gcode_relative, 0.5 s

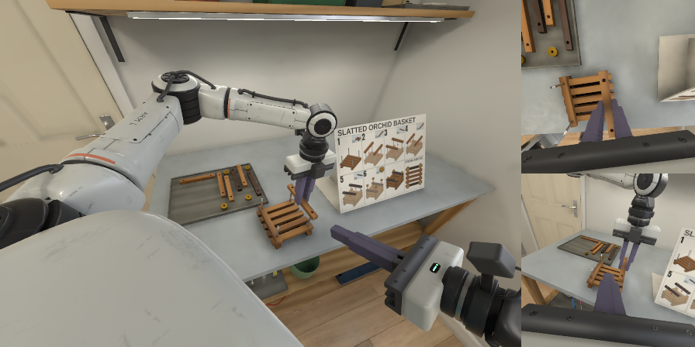R 395 75 181, 19 89 -42, 98 -21 0, 0. L 492 215 103, -1 0 -100, 91 -41 0, 17. Base. Head 43 40. Camera 132 58 519, 56 52 -64, 68 -73 0

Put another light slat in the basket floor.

T2 G91 G1 X-0.1 Y0.0 Z-7.7 A0.0 B0.0 C0.0 S0.0
